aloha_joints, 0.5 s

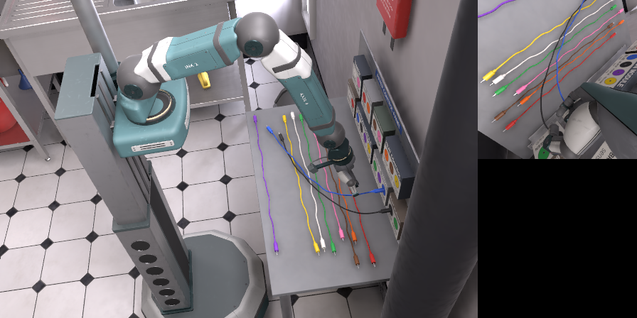R joints 15 61 97 1 -111, 592 -184 177, 32 -67 -67, 14 73 -66, 9, tips 18 30 107, 18 64 108, 7 44 74. Torso joints 900. Camera 324 -976 1359, -4 64 -76, 99 -9 -13
[0.266, 1.071, 1.693, 0.017, -1.939, 0.09, 0.018, 0.030, 0.107, 0.018, 0.064, 0.108, 0.007, 0.044, 0.074, 0.900]

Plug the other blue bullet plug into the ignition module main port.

[0.186, 0.928, 2.021, -0.256, -1.297, 0.09, 0.017, 0.030, 0.107, 0.018, 0.064, 0.108, 0.007, 0.044, 0.074, 0.900]
